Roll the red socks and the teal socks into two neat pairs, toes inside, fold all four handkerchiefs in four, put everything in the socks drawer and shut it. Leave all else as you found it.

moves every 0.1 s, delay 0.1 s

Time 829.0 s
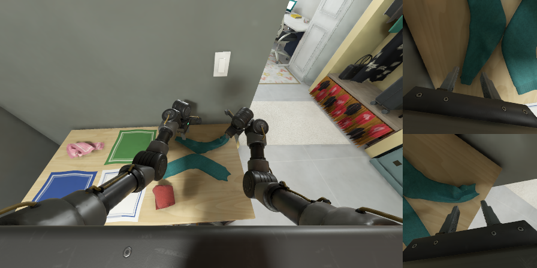C552 R541661375494596528559481578050e554627292 L475667376500600500470500405050e452616303 E500552

R491506509494468492500e500487518
R492506508494468492500e500487517
R493505507494469493500e500486516
R495505505494471494500e500486514
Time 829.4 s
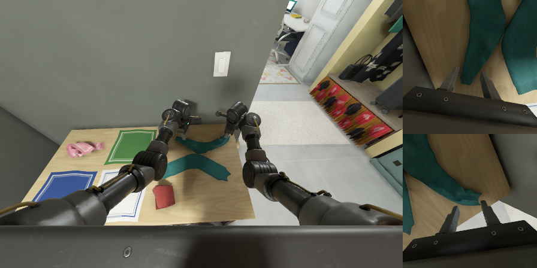C552 R537664379495599516515485598050e553621299 L475667376500600500470500405050e452616303 E500552

R497504504495473495500e500487513
R499504503495475496500e500489512
R500503503495478496500e500490511
R500502502496481497500
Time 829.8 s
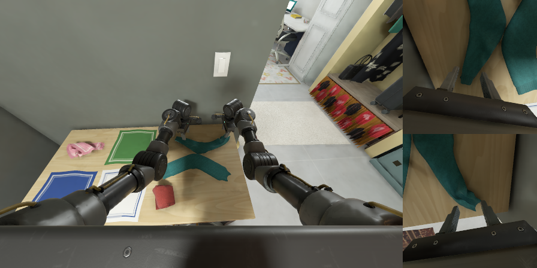C552 R536666381497600506476494597050e553616305 L475667376500600500470500405050e453616303 E500552

R500501501497485498500
R501501501497488498500e500494505
R501501500498491499500
R500500500499495500500
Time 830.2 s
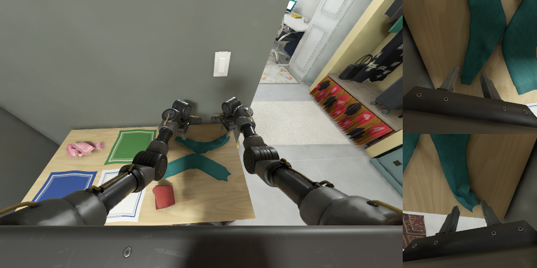C552 R536667381500600500456500590050e553613307 L475667376500600500470500405050e453616303 E500552

R500500500500498500500
hold
hold
R499514507500500500481 L501514506500499500481
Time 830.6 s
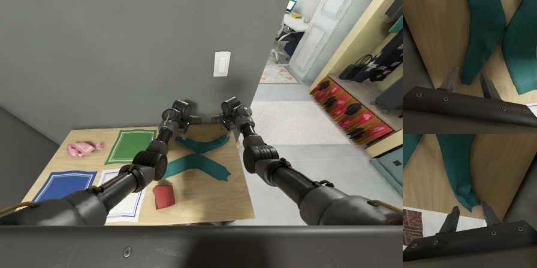C552 R536667381500600500453500588050e553613307 L475667376500600500470500405050e453616303 E500552

R499528513 L502528510
R501533510 L501533508
R501530504500500500500 L500530504
R500522500 L499522500
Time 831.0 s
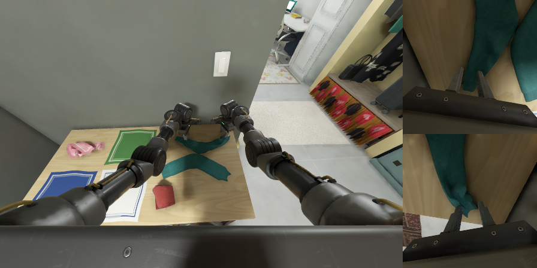C552 R536678384500600499453500588031e555606312 L476678379500600499471499404031e451611307 E500552

R500512500 L499513499
R500506500 L499506499
R500502500500500500491 L500502499500500500491
R501501498 L499502498
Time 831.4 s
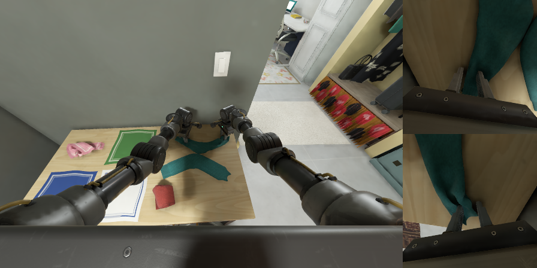C552 R537683385500600500453500588031e555603315 L476682379500600500471500404031e451611308 E500552

R502501496500500500482 L499502496500500500482
R502501495 L498502495
R503501495500500500494 L499502494500500500494
R503501496500500500494 L499502494500500500494
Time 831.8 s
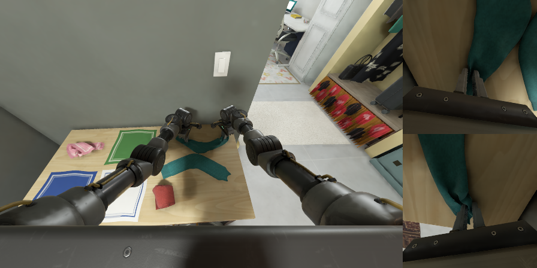C552 R537682383500600500453500588006e556607312 L475682378500600500471500404006e451613306 E500552

R502502497500500500495 L499502495500500500495
R501501498
hold
hold
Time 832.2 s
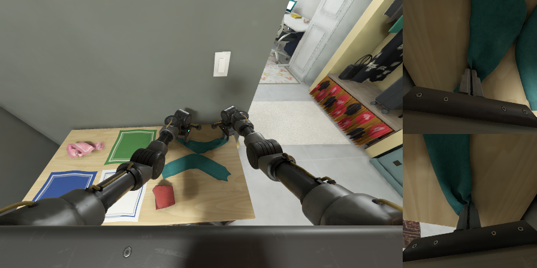C552 R538682382500600500453500588003e556609311 L475682376500600500471500404002e450615305 E500552

hold
R500492499500503500500 L499492499500498500500
R500482498500507500500 L499483498500496500500
R500477498500508500500 L500477498500495500500
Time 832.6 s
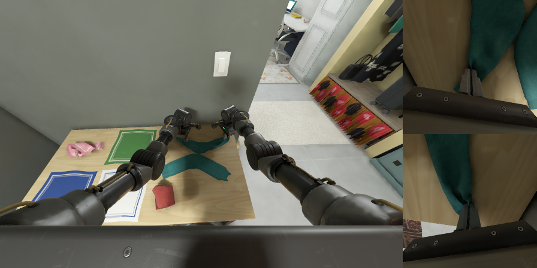C552 R538679382500600500457500590003e556611309 L475679376500600500474500404002e450616303 E500552

R500476498500508500500 L501476498500495500500
R500475496501509500500 L500474498500494500500
R500473494501509500500 L499473496501493500500
R500471493502509500500 L499472495502493500500
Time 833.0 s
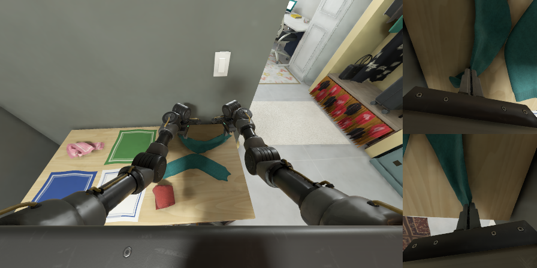C552 R538668380500600501469499595003e554615305 L475668375500600501482501402002e452618301 E500552

R500471493502508500500 L500472495502493500500
R501472493502508500500 L500471496502492500500
R501472493502509501500 L500472496502492500500
R501472494502509501500 L500472496502492500500
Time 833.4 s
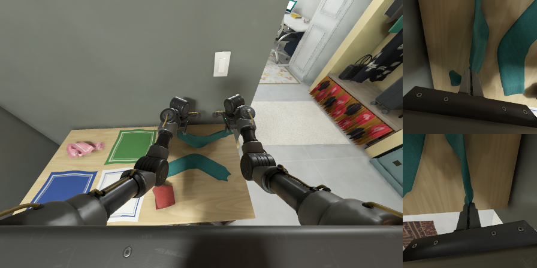C552 R538656377499600505481495598003e550618302 L475656373500600505493505400002e454620299 E500552

R500472493502509500500 L500472496502492500500
R500472493502509500500e496501497 L500472496502492500500
R501474494502508500500e505503497 L500474496502493500500
R501484496501505500500e508503499 L500483497
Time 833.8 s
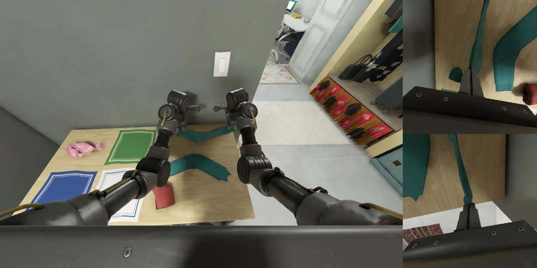C552 R539645375500600508493492599003e549620300 L475645372500600508504508400002e456619298 E500552

hold
R500500500
hold
hold
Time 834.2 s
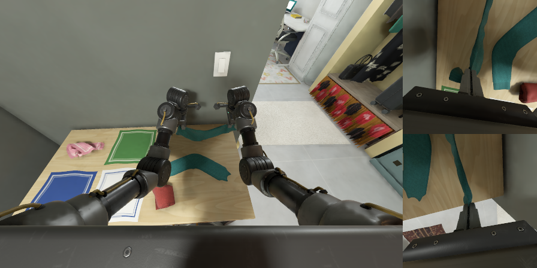C552 R539643374500600508495492600003e550620300 L475643371499600508505508400002e456619298 E500552

L500500500501499500500
hold
L500500500
hold
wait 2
